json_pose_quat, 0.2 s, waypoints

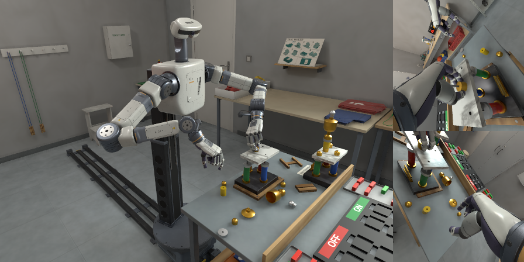R 401 -299 202, 0 0 -100, 96 26 0, 32, tips 15 14 125, 15 79 126, 7 44 74, -10 40 66, -21 39 59. L 504 -36 203, 35 -8 -94, 8 100 -6, 19, tips 14 -29 124, 24 -63 125, 5 -61 125, -10 -43 56, -22 -42 51. Base. Camera 870 -1145 775, -50 78 -38, 85 53 -3
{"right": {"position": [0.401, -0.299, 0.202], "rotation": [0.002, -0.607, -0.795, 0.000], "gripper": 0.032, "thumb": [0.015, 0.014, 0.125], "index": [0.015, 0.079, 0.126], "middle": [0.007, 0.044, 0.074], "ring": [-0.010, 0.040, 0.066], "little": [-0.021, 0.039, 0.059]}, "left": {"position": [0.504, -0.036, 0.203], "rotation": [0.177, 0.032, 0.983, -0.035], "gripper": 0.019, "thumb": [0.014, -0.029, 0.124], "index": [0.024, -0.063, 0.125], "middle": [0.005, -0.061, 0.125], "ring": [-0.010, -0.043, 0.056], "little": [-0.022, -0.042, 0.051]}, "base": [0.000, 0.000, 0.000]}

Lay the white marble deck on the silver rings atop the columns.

{"right": {"thumb": [0.015, 0.015, 0.125], "index": [0.015, 0.080, 0.126], "ring": [-0.010, 0.040, 0.065]}, "left": {"position": [0.504, -0.037, 0.202], "rotation": [0.182, 0.026, 0.982, -0.042], "gripper": 0.004, "thumb": [0.017, -0.061, 0.111], "index": [0.021, -0.045, 0.118], "middle": [0.006, -0.044, 0.117], "ring": [-0.011, -0.042, 0.056], "little": [-0.021, -0.042, 0.051]}}
